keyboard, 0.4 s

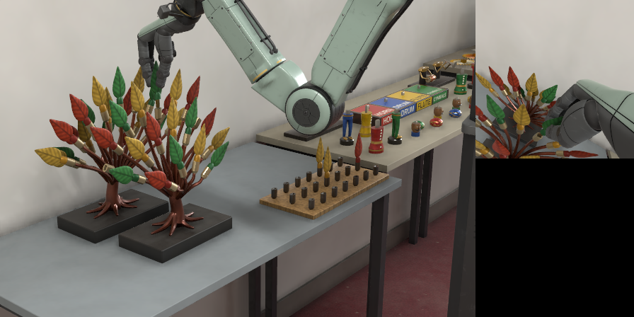R -183 407 1718, -5 100 2, -71 -5 71, 1, tips 19 44 149, 31 63 151, 8 65 150, -14 51 67. Camera 780, 0 33 94, 100 1 0

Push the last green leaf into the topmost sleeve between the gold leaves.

> f10 x1 index 0 -1 0
